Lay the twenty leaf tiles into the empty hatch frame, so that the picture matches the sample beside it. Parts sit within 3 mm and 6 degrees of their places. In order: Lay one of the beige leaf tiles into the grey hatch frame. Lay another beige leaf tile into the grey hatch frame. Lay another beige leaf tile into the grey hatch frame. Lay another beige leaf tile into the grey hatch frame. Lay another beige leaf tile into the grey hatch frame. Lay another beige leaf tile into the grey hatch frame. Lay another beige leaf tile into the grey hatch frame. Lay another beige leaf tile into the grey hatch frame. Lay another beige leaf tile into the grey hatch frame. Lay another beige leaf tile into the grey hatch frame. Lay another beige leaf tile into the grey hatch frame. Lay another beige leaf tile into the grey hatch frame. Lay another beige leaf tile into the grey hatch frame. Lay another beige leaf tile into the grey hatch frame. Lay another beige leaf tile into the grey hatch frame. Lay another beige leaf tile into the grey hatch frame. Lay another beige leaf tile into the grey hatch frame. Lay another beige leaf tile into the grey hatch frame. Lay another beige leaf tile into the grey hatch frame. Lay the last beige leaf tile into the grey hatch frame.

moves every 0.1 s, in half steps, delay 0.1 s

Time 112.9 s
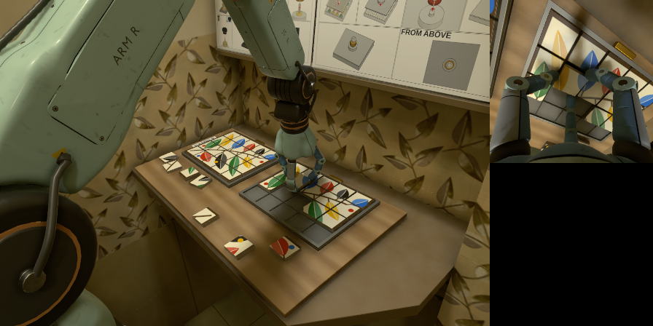C531 R524613418505599514564507423048t500469646i529517646m472515646e489486361

hold
Rt500498500m499501500
R500496500t500498500m499502500
R500488500t500498501i501500500m499502500
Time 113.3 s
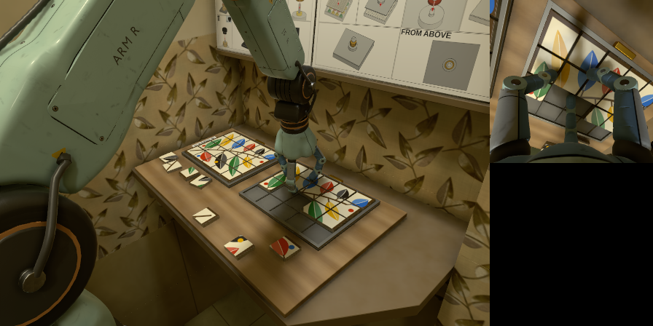C531 R524612418505599514564507423053t500466646i530518646m470517646e489486361

R496480498t500498501
R486476495m499501501
R467476486498500500500t500499500
R442482474494500502500
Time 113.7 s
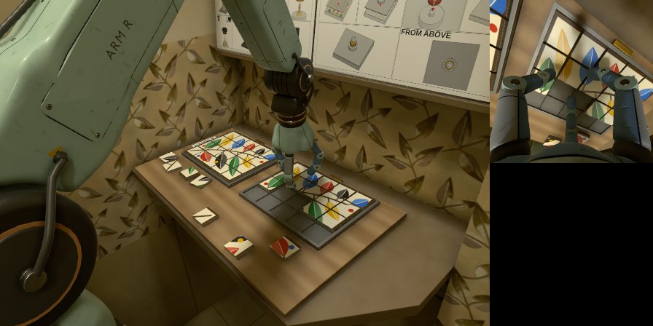C531 R521608417505599514564507423056t500464646i531518646m469518646e488483359

R421486468494498502500
R409490462494498502500
R403494459492500505500
R403496461492500505500
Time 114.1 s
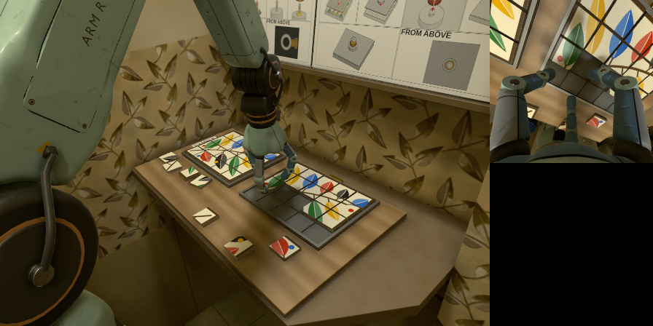C531 R503606409504599510564505423056t500464646i531518646m469518647e480475356

R405502461492500505500
R403506459492500505500
R407512461492500505500
R415516464492500503500
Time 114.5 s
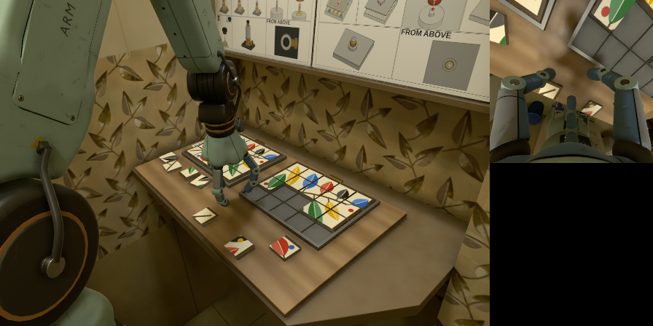C531 R479607399501600503564502423056t500464646i531518646m469518647e469470353

R436518473494500502500
R459520483
R479518491498500502500
R492514499
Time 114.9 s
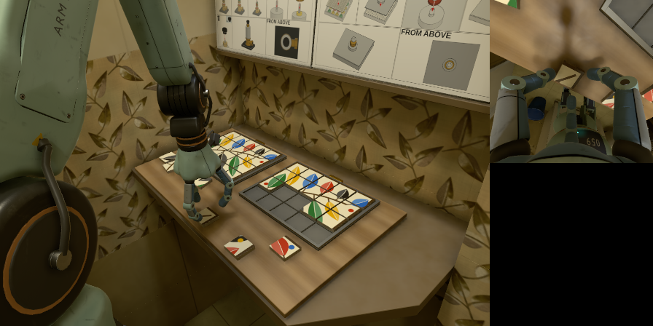C531 R470610394500600501564500423056t500464646i531518646m469518647e465470355

R498510500
R500506500
hold
hold
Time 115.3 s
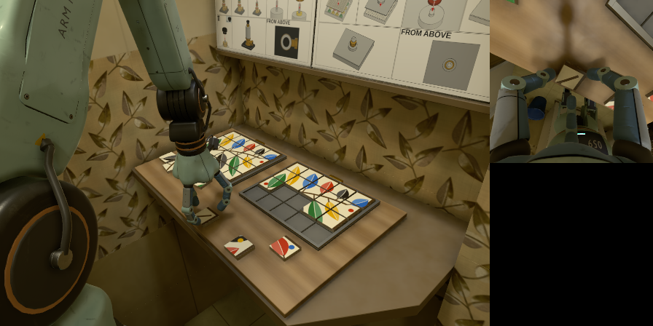C531 R469612394500600500564500423056t500464646i531518646m469518647e465471357

R502508500
R502516500
R500518500500498500500
R500518500
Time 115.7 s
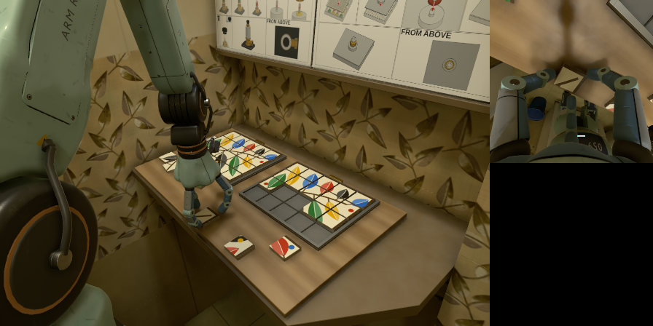C531 R469614394500600500564500423056t500464646i531518646m469518647e466472358

R500514500
R500508500
hold
Ri500501500
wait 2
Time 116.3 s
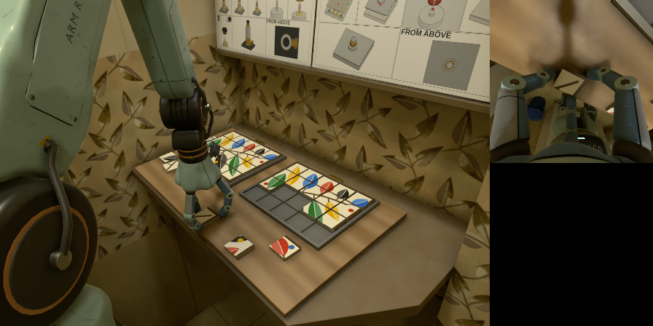C531 R469616394500600500565500424056t500464646i531518646m469518646e466474360

Rt500511500i490495500m510494500
Rt500503499i496498499m504497499
Rt500507498i489494497m511493497
Rt500509496i486492494m517490493
R500498504t500511497i485492495m518489494
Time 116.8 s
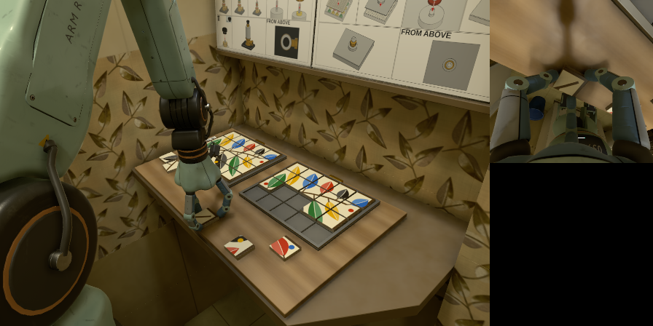C531 R469616394500600500565500424048t500470645i527515646m470517646e466474360

R500488504m517491494
R502480502500496500500i485493495m516492495
R504474502500488500500
R508476505502470500500
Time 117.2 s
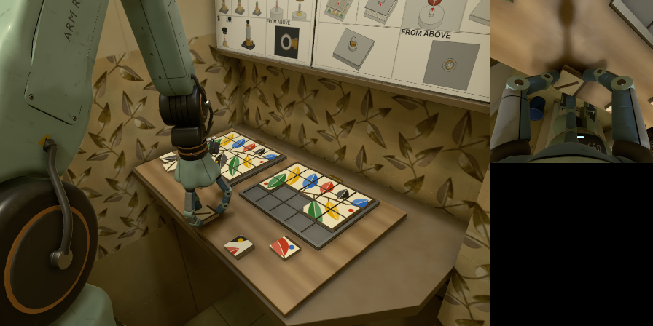C531 R469614394500600500566500425046t500470646i527514646m472515646e466473358

R517482509502448500500
R523486514504428500500
R527488518504418500500
R529490518504412498500
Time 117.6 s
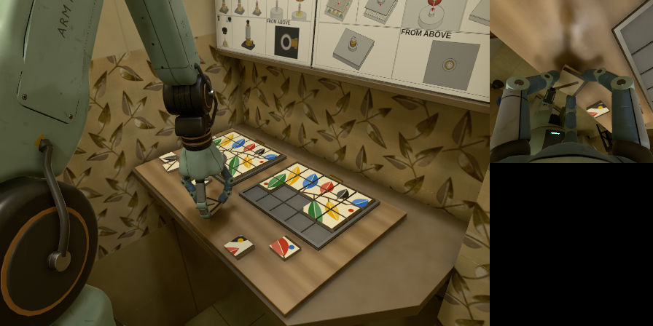C531 R473610396500600502589501454046t500470646i527514646m472516646e467471355

R529490518504410498500
R529492518504410498500
R529492518506410496500
R529494518506410496500
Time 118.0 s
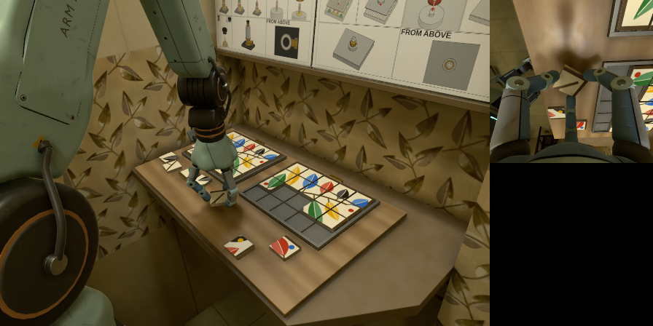C531 R479608401499600504598500519046t500470646i527514646m472516646e469471355

R527496518506412494500
R527498516506410494500i484494495m517493495
R527498516506410494500
R529500518505410492500
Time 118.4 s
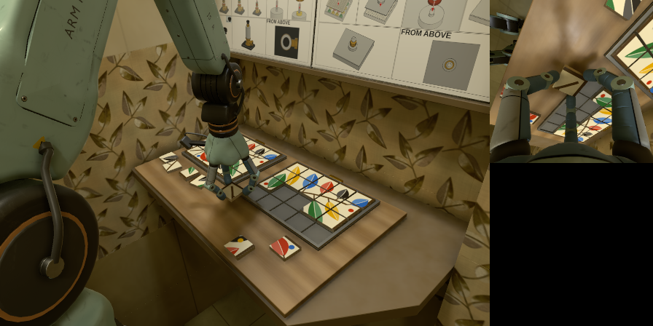C531 R485607405498600508564495577046t500471646i527514646m472516646e472472355

R529500518505410490500
R529502518505410490500
R529504518505412490500
R525506516503416490500
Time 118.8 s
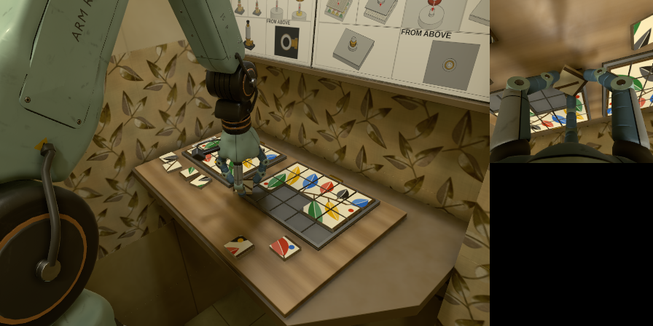C531 R492607409498599511500489599046t500471646i527514646m472516646e475473355

R525506514503420490500
R519508511503438492500
R513508507504462496500
R506508504502480498500
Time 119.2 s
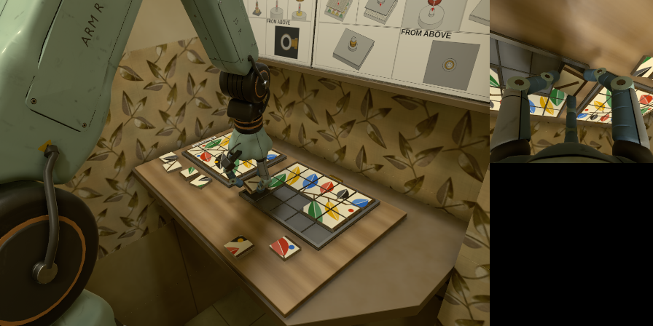C531 R497609412498599514443488581046t500471646i527514646m472516646e478476357

R502510502i483494494
R500508500
R500506500
hold
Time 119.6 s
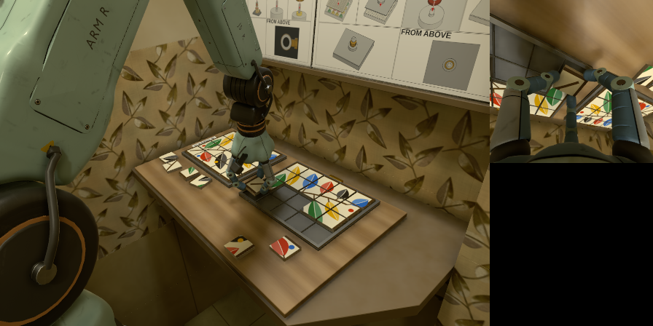C531 R498610413498599514438488578046t500471646i527514646m472516646e479477358

hold
hold
R498504500500498500500
R498510498502496500500
R500512498
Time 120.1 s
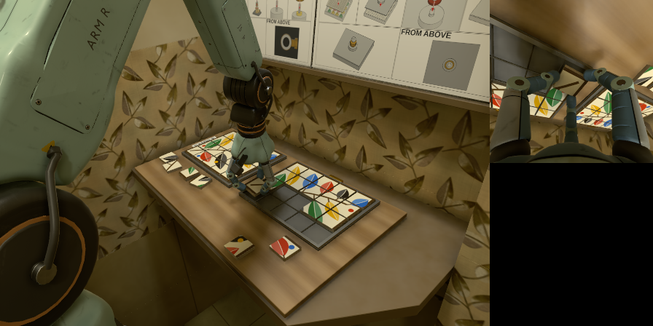C531 R498611413498599514438488578046t500471646i527515646m472516646e479478359

R502510500
R500508500
hold
R500502500
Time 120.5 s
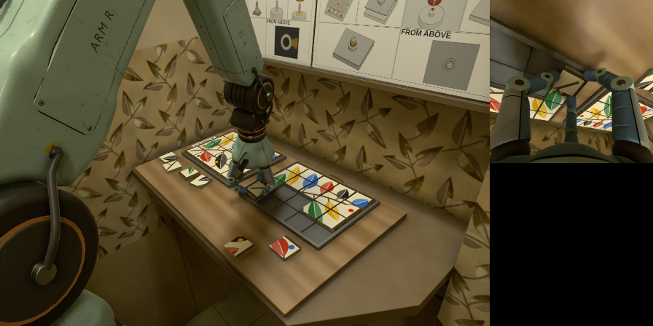C531 R498614413498599515437487577046t500471646i527515646m472516646e480479360

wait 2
Rt500506498i487496496m513494496
Rt500502499i496499499m505498499
Rt500499500i501500500m499500500
Rt500497500i503501500m497502500
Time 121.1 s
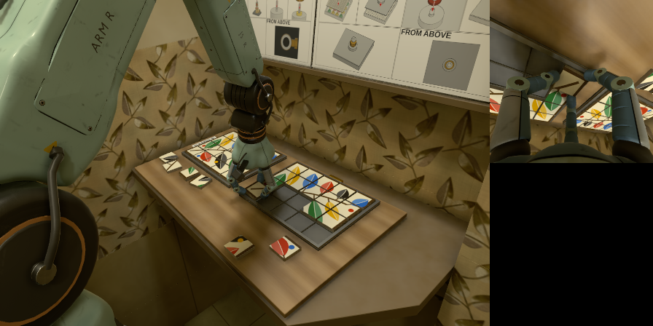C531 R498614413498599515437487577046t500471646i527515646m471516647e480479360

Rt500496500i503502500
hold
Rt500497500
Rt500498501i501501500
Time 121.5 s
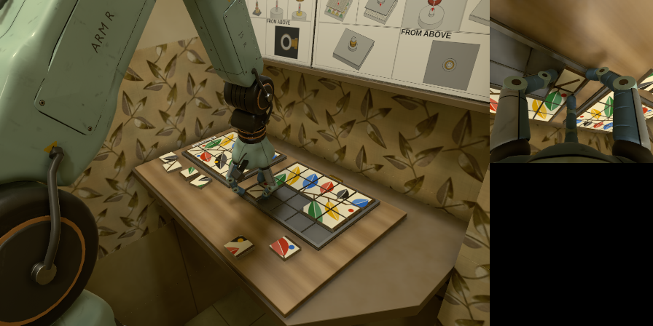C531 R498614413498599515437487577054t500466646i530517646m468518647e480479360

Rt500498501i501501500
R500492500
R498484500500498500500
R490478505498494498500
R479476514498486498500
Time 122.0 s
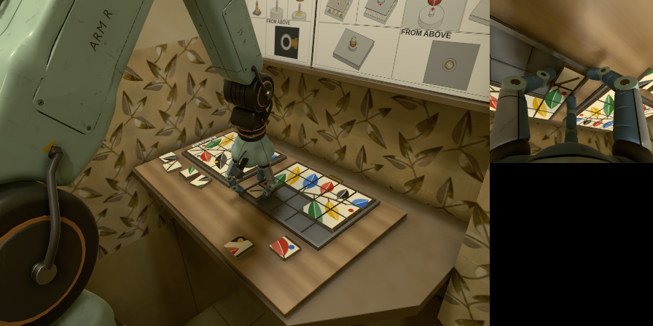C531 R498612413498599515437487576057t500464647i531518646m468518647e479478359

R458478531498472496500
R437482545498458494500
R422484554495448492500
R414488558493442492500
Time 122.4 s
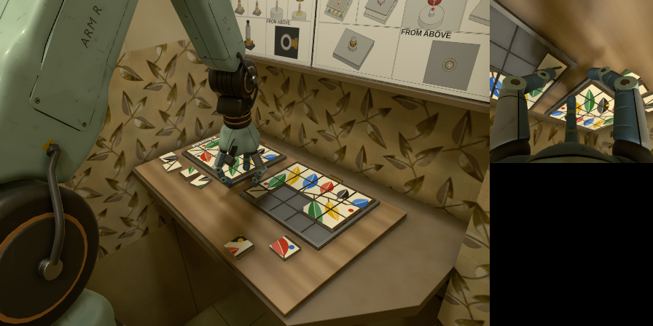C531 R487607420498599512419492558057t500464647i531518646m468518647e471477361

R412492562496440494500
R412494562496440496500
R410498561496440496500
R410502563496440496500
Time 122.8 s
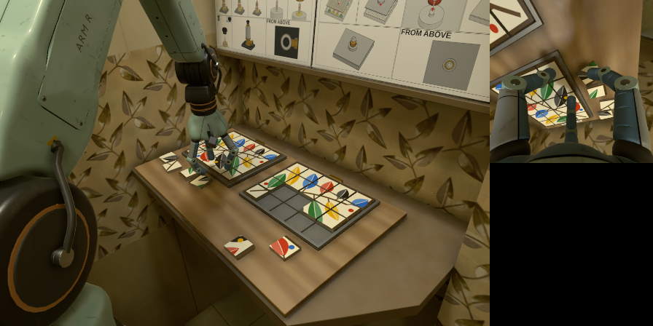C531 R470605432499600507402497522057t500464647i531518646m468518647e464480367

R410506563494440496500
R412510560494440498500
R418516556496446498500
R429518547498452500500
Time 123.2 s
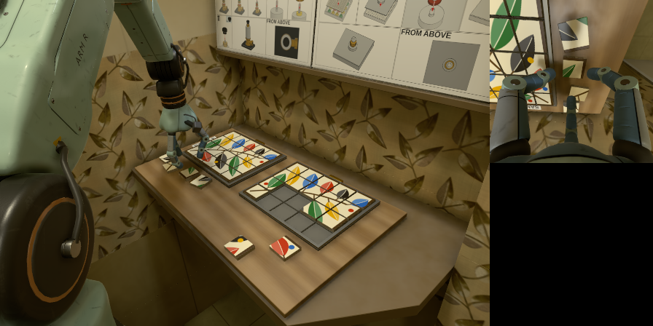C531 R450606445499600502403500475057t500464647i531518646m468518647e454490376

R450520534498466500500
R475520520500482500500
R489516509500492500500
R496510502
